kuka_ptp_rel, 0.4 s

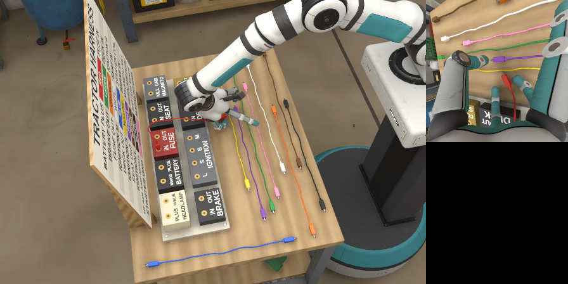R joints 2 57 77 -22 76 -17, 585 -108 40, -45 -36 -82, 76 33 -57, 68, tips 0 -38 147, 112 -37 130, 27 35 149, -29 33 147, -112 -36 130. Torso joints 745. Base. Camera 731 748 1171, -6 -55 -84, -98 18 -5

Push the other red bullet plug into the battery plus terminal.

PTP_REL {A1 -0.30, A2 -0.53, A3 -1.20, A4 0.29, A5 1.64, A6 -0.44}
GRIP(66.3)
SET_middle({middle_x -4.7, middle_y -5.0, middle_z -2.2})
SET_ring({ring_x 3.3, ring_y -2.8, ring_z -0.1})
